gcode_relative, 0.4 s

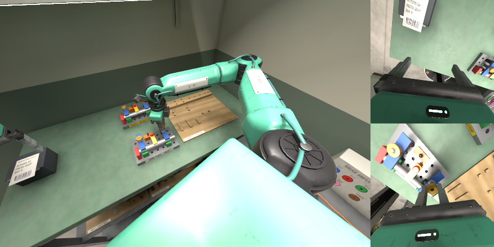R 492 -217 977, 0 0 -100, 71 -71 0, 27. L 566 238 1093, 0 0 -100, 0 -100 0, 110. Base. Head -40 48. Camera 116 -50 1440, 51 -43 -75, -64 -77 0

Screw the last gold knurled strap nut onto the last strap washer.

T1 G91 G1 X-1.0 Y0.2 Z-15.2 A0.0 B0.0 C0.0 S0.0
